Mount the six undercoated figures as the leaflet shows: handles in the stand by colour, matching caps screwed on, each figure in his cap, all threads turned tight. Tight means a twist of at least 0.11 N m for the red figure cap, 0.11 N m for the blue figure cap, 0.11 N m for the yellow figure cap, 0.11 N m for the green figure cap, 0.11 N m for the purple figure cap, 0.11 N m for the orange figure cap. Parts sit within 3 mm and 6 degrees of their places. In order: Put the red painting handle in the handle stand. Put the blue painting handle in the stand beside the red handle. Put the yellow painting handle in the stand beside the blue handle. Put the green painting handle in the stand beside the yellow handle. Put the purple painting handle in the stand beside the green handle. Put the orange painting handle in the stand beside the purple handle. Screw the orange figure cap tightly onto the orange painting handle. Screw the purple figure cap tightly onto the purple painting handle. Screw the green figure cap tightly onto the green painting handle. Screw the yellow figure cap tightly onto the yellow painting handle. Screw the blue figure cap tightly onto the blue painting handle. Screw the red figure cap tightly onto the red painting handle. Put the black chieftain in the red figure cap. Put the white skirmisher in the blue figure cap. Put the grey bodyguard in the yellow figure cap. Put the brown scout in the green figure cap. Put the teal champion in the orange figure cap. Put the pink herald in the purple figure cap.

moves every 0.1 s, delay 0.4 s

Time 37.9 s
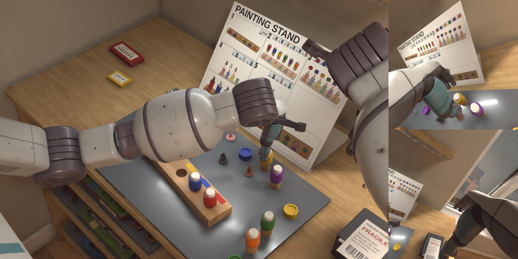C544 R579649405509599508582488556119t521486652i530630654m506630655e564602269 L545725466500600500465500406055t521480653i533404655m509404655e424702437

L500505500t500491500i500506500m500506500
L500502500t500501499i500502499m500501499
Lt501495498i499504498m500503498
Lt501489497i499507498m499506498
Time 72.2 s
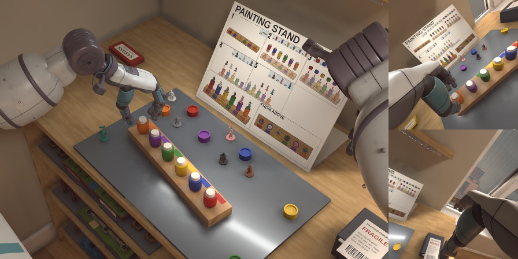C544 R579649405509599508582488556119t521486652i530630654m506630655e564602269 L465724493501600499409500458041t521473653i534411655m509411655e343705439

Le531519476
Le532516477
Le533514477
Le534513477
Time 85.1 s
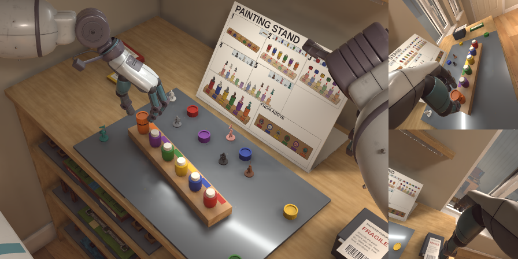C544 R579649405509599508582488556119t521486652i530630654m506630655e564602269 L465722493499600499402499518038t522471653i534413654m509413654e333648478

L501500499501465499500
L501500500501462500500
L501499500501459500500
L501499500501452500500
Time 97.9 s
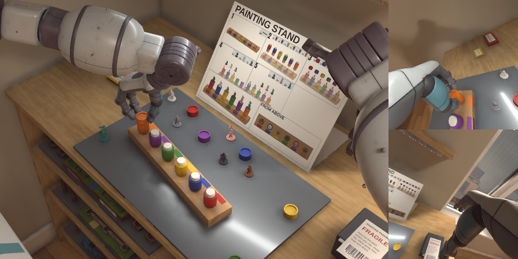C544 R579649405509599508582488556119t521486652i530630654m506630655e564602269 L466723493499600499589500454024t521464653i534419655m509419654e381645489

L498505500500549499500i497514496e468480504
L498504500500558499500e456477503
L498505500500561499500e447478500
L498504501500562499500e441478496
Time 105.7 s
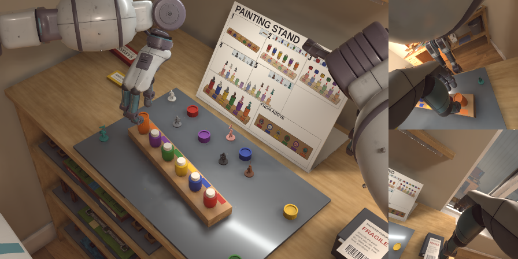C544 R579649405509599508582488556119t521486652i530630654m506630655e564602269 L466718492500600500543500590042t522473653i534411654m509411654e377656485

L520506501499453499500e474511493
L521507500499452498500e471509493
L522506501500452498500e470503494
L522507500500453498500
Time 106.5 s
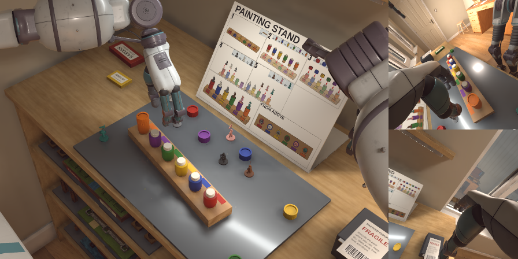C544 R579649405509599508582488556119t521486652i530630654m506630655e564602269 L480720492498600500441499580056t522480653i534404654m509404654e363657483

L521509499501461498500e498534483
L522511499501460498500e507554473
L522512500501458499500e515556470
L522515501502457500500e524549472
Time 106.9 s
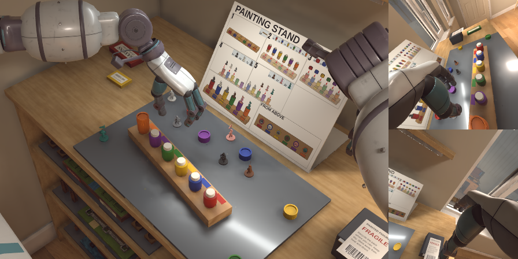C544 R579649405509599508582488556119t521486652i530630654m506630655e564602269 L489724492498600499405498531056t522480653i534404654m509404654e356658482

L522514501502460500500
L520513500502468500500
L515512500502477500500
L510509500502486500500
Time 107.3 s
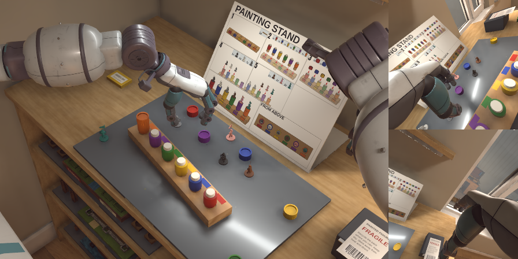C544 R579649405509599508582488556119t521486652i530630654m506630655e564602269 L497728492499600498403499476056t522480653i534404654m509404654e359675473

L505506500502492500500
hold
hold
hold
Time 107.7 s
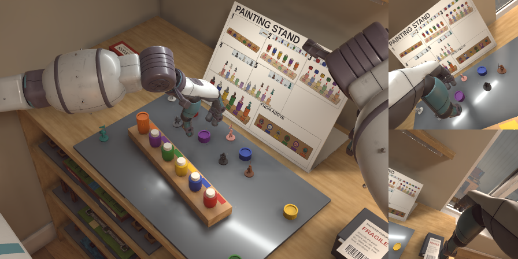C544 R579649405509599508582488556119t521486652i530630654m506630655e564602269 L505733492500600498424499435056t522480653i534404654m509404654e370688465

hold
hold
hold
hold
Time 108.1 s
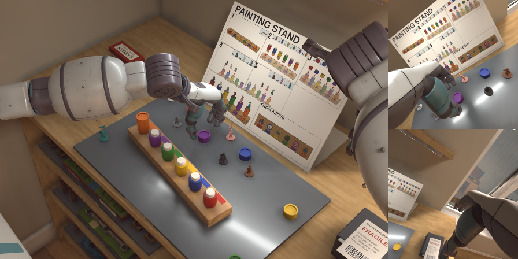C544 R579649405509599508582488556119t521486652i530630654m506630655e564602269 L506735492500600499429500430056t522480653i534404654m509404654e372690463

L501505500t500496500i500502500m500502500
L501511500t500492500i500505500m500506500
L500516499t500490500i500508500m500509500
L500515500t500489500i500510500m500510500
L500511500t500490500i500511500m500510500
L500506500t500490500i500511500m500511500
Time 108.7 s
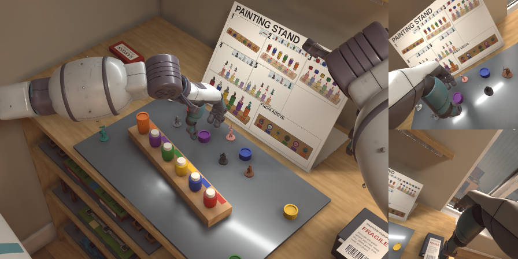C544 R579649405509599508582488556119t521486652i530630654m506630655e564602269 L506736492500600500429500430052t522478653i534405654m509405654e372691463

Lt500501500i500501500m500501500
Lt500496498i499499499m500501498
Lt501489496i499502498m500504497
L500500500t501486496i499505499m500507498
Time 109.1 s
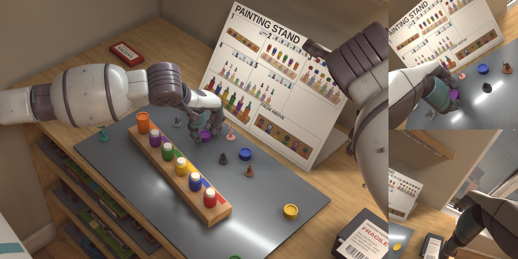C544 R579649405509599508582488556119t521486652i530630654m506630655e564602269 L507741492500600500429500430027t522465653i534418654m509418655e372692461

L499492500500499500500m500507498
L498483500500497500500i499506499m500508498
L493472498500490500500t500487497i499507498
L488466495500481500500
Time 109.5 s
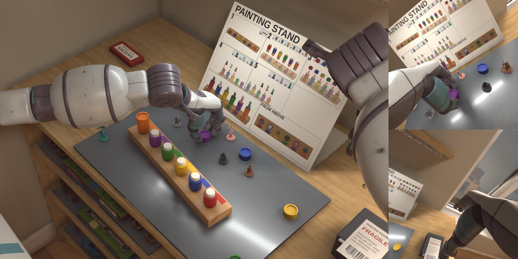C544 R579649405509599508582488556119t521486652i530630654m506630655e564602269 L506742492500600500429500430025t522464652i533418654m509418654e372693461

L481465491500470501500e508506495
L476467489500462501500e515510492
L472473489500457501500e521515487
L472480489500457501500e525517484
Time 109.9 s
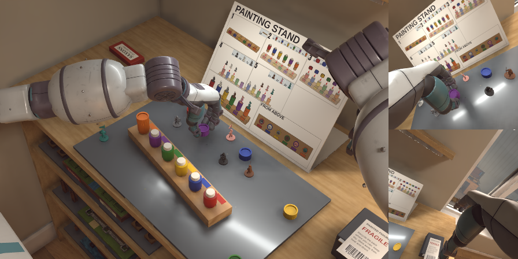C544 R579649405509599508582488556119t521486652i530630654m506630655e564602269 L505734492500600499435500424024t522464652i533419654m509418654e372692462

L480488491500468502500e522512488
L489494495500482502500
L494498498500490503500
L495499499500492502500
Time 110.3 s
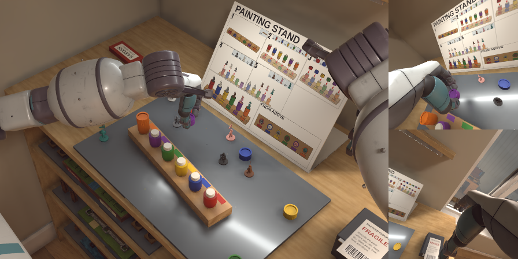C544 R579649405509599508582488556119t521486652i530630654m506630655e564602269 L494721488502600499483499402024t522464653i533419654m509418654e376696458

L500497496501493501500e506492508
L504495494501494500500e499462537
L497496498500492500500e491434560
L488500502499491501500e489438552
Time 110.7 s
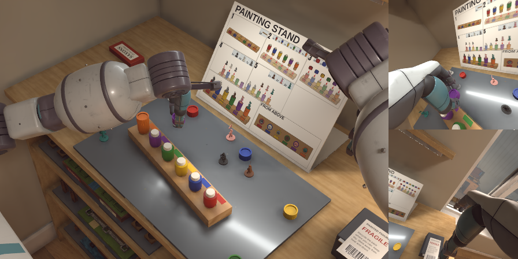C544 R579649405509599508582488556119t521486652i530630654m506630655e564602269 L490719486500600499509499400024t522464653i533419654m509418654e381700454

L486503502498491501500e494459531
L493499498498492500500e501471520
L496496498499492500500e504468520
L495497497499491500500e505463521
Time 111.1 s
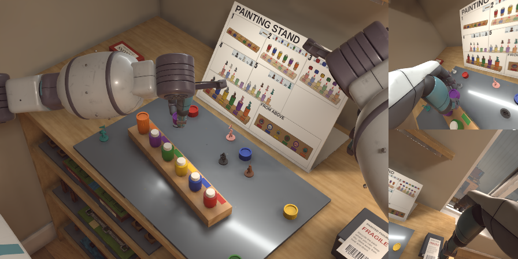C544 R579649405509599508582488556119t521486652i530630654m506630655e564602269 L489718485500600501519501402024t522464653i533419654m509418654e382687466

L491499497499487501500e508454524
L488498496499483500500e511448524
L486499496499480500500t501486496i500505499m499508497e513450521
L486499495498479500500e513457515
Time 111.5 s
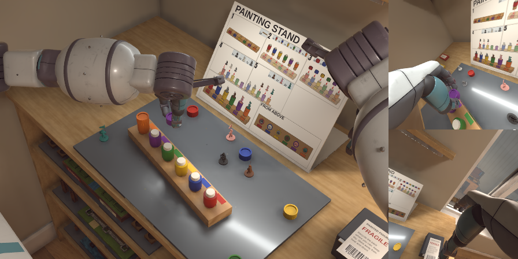C544 R579649405509599508582488556119t521486652i530630654m506630655e564602269 L486718484500600501531501405024t522464653i533419654m509418654e381672477

L485500495498478501500e513465511
L485501494499477501500e511472508
L487504495499480501500e509482505
L492504496499487501500e506490502
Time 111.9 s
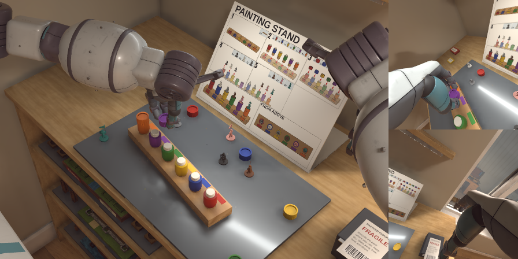C544 R579649405509599508582488556119t521486652i530630654m506630655e564602269 L481718483501600501553500415024t522463653i534419654m509418654e384653486

L496502499499494501500e503495501
hold
hold
hold
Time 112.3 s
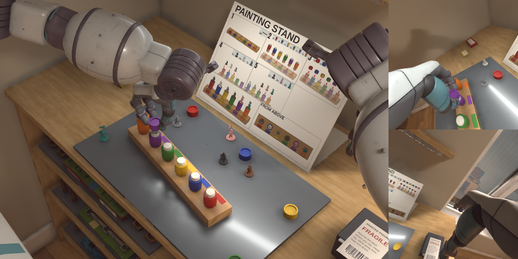C544 R579649405509599508582488556119t521486652i530630654m506630655e564602269 L475718481500600500575500433024t522463652i534419654m508418654e388642489

hold
hold
hold
L500503499e502497500
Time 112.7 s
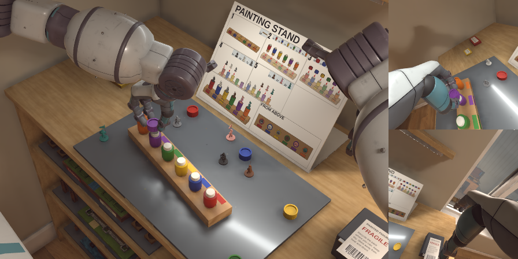C544 R579649405509599508582488556119t521486652i530630654m506630655e564602269 L474719481500600500577500436024t522463652i534419654m508418654e389640490

L501506499t502479494i498509498m500512496e504495501
L501508499t502474492i498512497m500515494e504494501
L500509499t503473491i498513496m500516494e504496501
L500507500t502473491e502498500
L500507500e501501500
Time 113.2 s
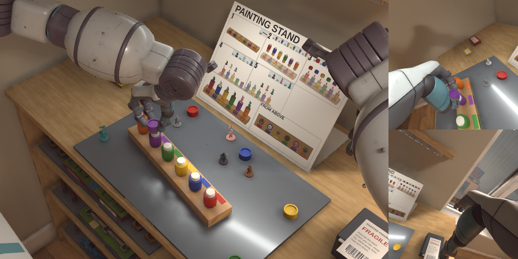C544 R579649405509599508582488556119t521486652i530630654m506630655e564602269 L474719480499600500577500436024t522463652i534419654m508418654e389640490

L500506500e501502499
L500505500500502500500
L500505500500511500500
L499507500500523500500
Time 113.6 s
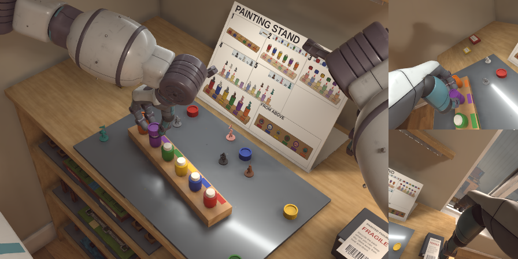C544 R579649405509599508582488556119t521486652i530630654m506630655e564602269 L474723480499600500577500436023t522463653i534420654m509419654e391638490

L499507500500539500500e478487505
L498507500499551500500e463485505
L498507500499559500500e451485504
L498507500499561499500e442484501
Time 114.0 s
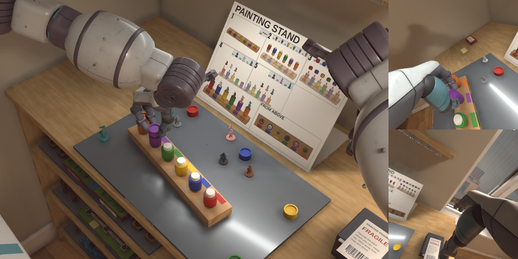C544 R579649405509599508582488556119t521486652i530630654m506630655e564602269 L475724480499600500570500429023t522463653i534420654m509419654e391638490

L498507500499562499500e438481498
L497507501499561499500e438481495
L497507501499559498500e444483492
L498507501499555498500e454484492
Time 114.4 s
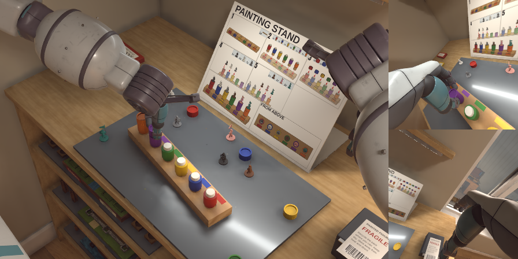C544 R579649405509599508582488556119t521486652i530630654m506630655e564602269 L474724480498600500506500400023t522463653i534420654m509419654e378632492

L498507502499548498500e468485494
L498507502498542499500e482485497
L499507502498537499500e492486499
L500507502498533499500e502483501
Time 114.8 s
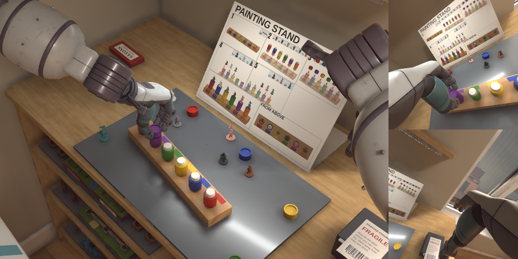C544 R579650405509599508582488556119t521486652i530630654m506630655e564602269 L474724480498600500431499428022t522463653i534421654m509419654e356624491

L499508501499528499500e510481503
L499508501499524499500e515481504
L500507501499521500500e517483504
L500507502499519501500e513492503
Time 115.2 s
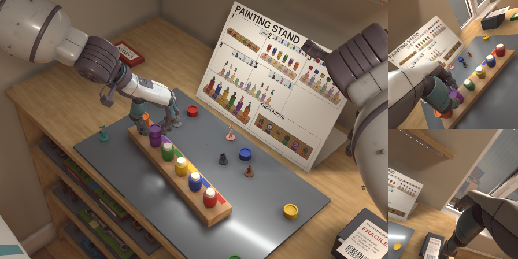C544 R579649405509599508582488556119t521486652i530630654m506630655e564602269 L474724480499600501403499478022t522463653i534421654m509420654e348617490

L500508502499519501500e506507502
L500508501499521500500e500521500
L499508501499523500500e499528499
L499507501499527500500e504526500
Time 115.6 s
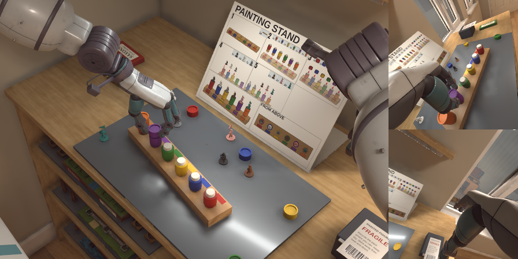C544 R579649405509599508582488556119t521486652i530630654m506630655e564602269 L474724481500600501401500510023t522463653i534421654m509420654e352609491

L500508500499531500500e513522502
L501508500499537500500e523518504
L501508500499544501500e535516505
L501508500499551501500e547515506
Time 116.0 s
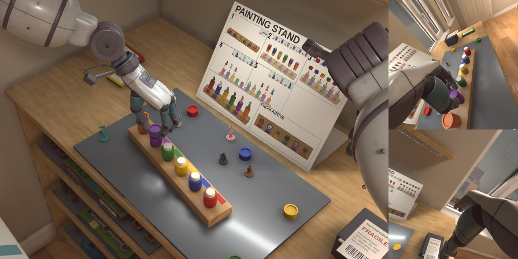C544 R579649405509599509582488556119t521486652i530630654m506630655e564602269 L474724481499600501408499539023t523463653i534421654m509420654e352614491

L501508500499557501500e556512505
L501508500499560501500e562509503
L501508499500561502500e564506501
L501508499500559502500e560504498
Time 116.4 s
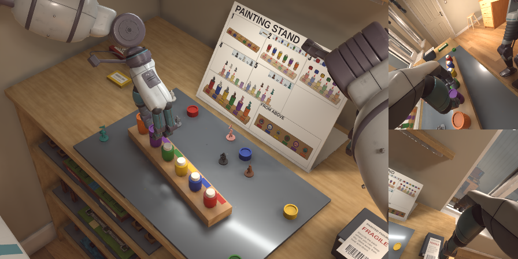C544 R579649405509599508582488556119t521486652i530630654m506630655e564602269 L474724481500600501442500581023t523463653i534421654m509420654e360621492

L501508499500552502500e551502497
L501508500500542502500e539500496
L500508499501530502500
L499508499501519502500
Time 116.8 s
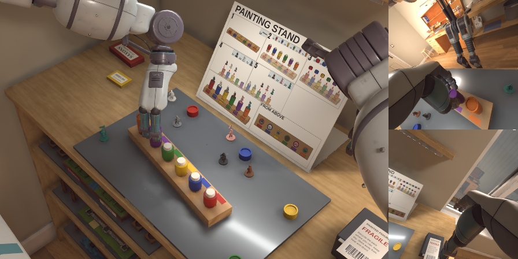C544 R579649405509599508582488556119t521486652i530630654m506630655e564602269 L474724481502600500520500598023t523463653i534421654m509420654e381623493

L499508500500509502500
hold
L500508500500501501500
hold
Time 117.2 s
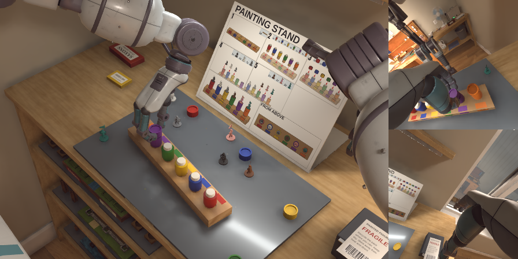C544 R579649405509599508582488556119t521486652i530630654m506630655e564602269 L474724481501600500567500574022t523463653i534420654m509420654e396623492

Lm499513495
L499505499t500487497i499506499m500506498
L499501499t500501500i500500501m501500500
L499500499i500499500m500499500
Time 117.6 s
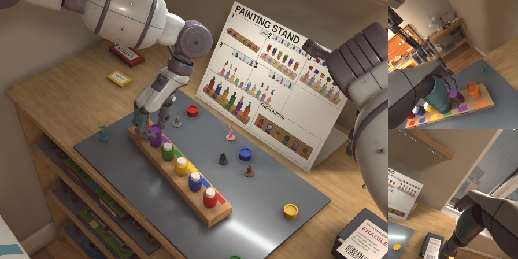C544 R579649405509599508582488556119t521486652i530630654m506630655e564602269 L474724481500600500570500571022t523463653i534420654m509420654e398623492

hold
L500501500t500499500i500499499m500499500
L500501500500499500500t500501500i500498500m500499500
L500499500500493500500t500503500i500496500m500496500
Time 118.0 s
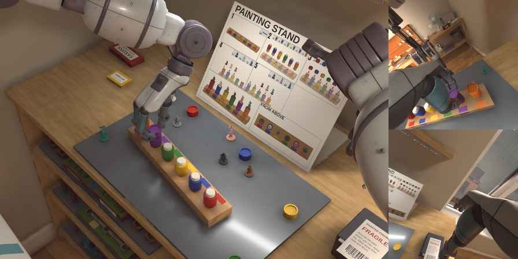C544 R579649405509599508582488556119t521486652i530630654m506630655e564602269 L474724481500600500570500571026t523465653i534420654m509419654e398622492

L499496500500482500500t500504500i500496500m500496500e488498502
L499495500500468500500i500498500e476498503
L499495500500454500500t499502500e463500503
L498497500499445500500e451502503
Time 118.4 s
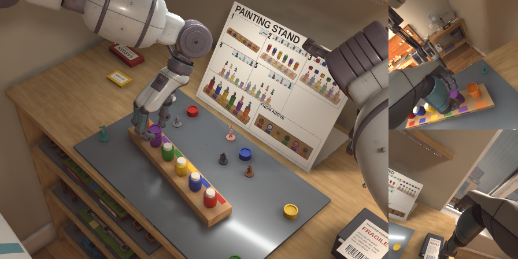C544 R579649405509599508582488556119t521486652i530630654m506630655e564602269 L474724481500600500570500572029t523466653i534417654m509417654e398622492

L498498501499441499500i499499501
L498501500499440499500t499501500e438498498
L499500500500440498500
L499499500500444498500e444490493
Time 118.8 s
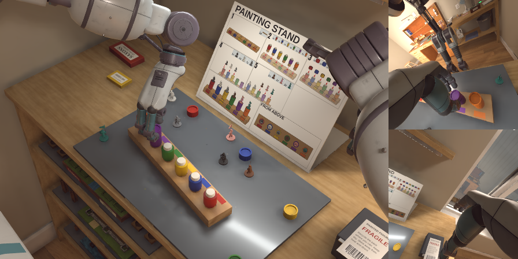C544 R579649405509599509582488556119t521486652i530630654m506630655e564602269 L474722481499600501527500596035t523470653i534415654m509414654e389622493

L498501499499451498500
L499500499500458498500
L500500499500464498500e473488495
L500501499500468498500
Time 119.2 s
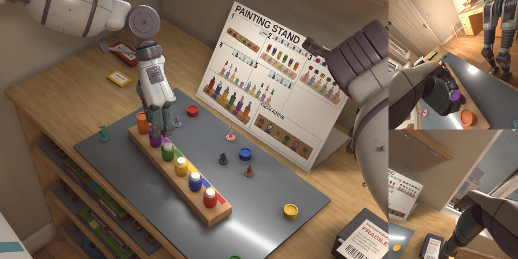C544 R579648405509599509582488556119t521486652i530630654m506630655e564602269 L474721481498600501447498585037t522471653i533413655m509414654e367621493

L500500500500472498500
L499500499500475499500
L499500499501477499500
L500500499501479499500
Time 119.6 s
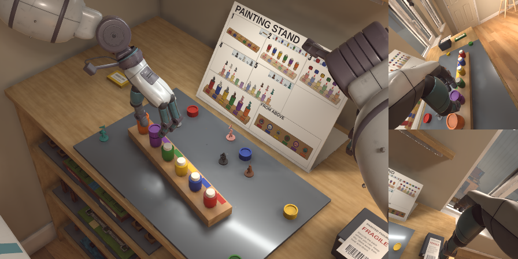C544 R579649405509599508582488556119t521486652i530630654m506630655e564602269 L474722481498600500410499543037t522471653i533413655m509414654e353617491

L500500499501478500500
L500500500500476500500
L500501500500473500500
L500501500501470500500
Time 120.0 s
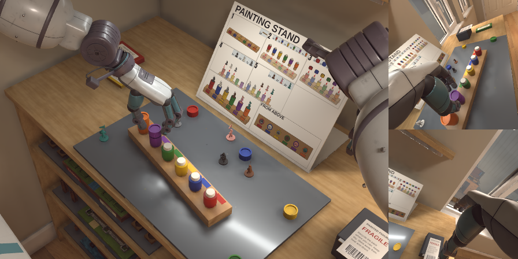C544 R579649405509599508582488556119t521486652i530630654m506630655e564602269 L474722481499600499400499509037t522471653i533413655m509414654e348613490

L501500499501466500500
L501500499501461500500
L501500500501454500500e524516505
L501501500502447500500
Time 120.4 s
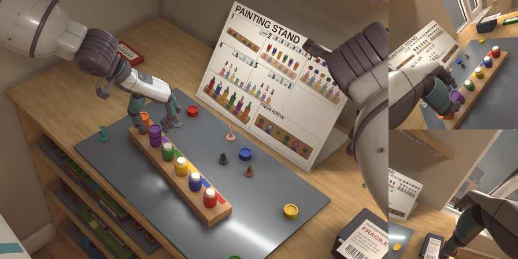C544 R579649405509599508582488556119t521486652i530630654m506630655e564602269 L474722480499600498403498474037t522471653i533413655m509414654e345617489

L502500499502443501500e552519509
L501501499501441502500
L501501499501440502500e563521504
L501503499501440503500
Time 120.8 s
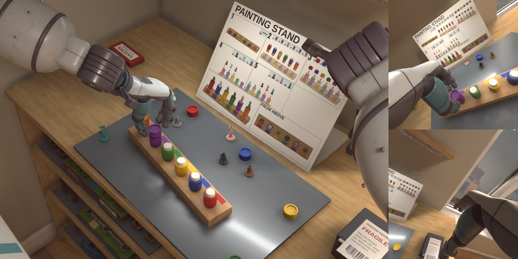C544 R579649405509599508582488556119t521486652i530630654m506630655e564602269 L474721480500600498434498425037t522471653i533413655m509414654e349623489

L500503499501446503500e554523497
L500505499500454503500
L500504499500465503500
L500503499500476503500
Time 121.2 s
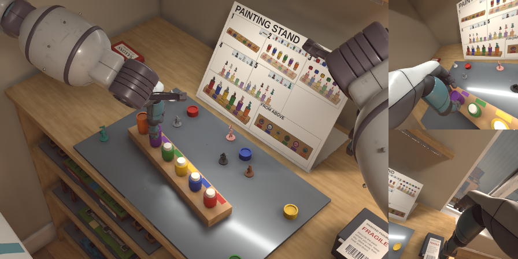C544 R579649405509599508582488556119t521486652i530630654m506630655e564602269 L474722480502600498510498401037t522471653i533413655m509414654e369632492

L499502499500486502500e513505498
hold
hold
L500500500500500501500
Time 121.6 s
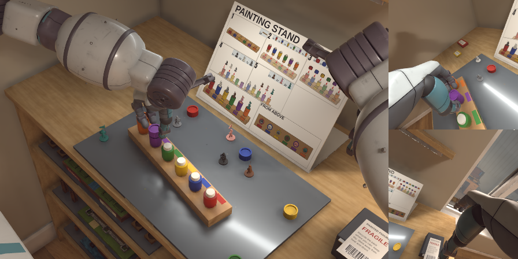C544 R579649405509599508582488556119t521486652i530630654m506630655e564602269 L474723480501600499565499424037t522471653i533413655m509414654e385640490

hold
Lt500498500i500502500m500501500
Lt500495500i500506500m500504500
Lt500492500i500509500m500508500
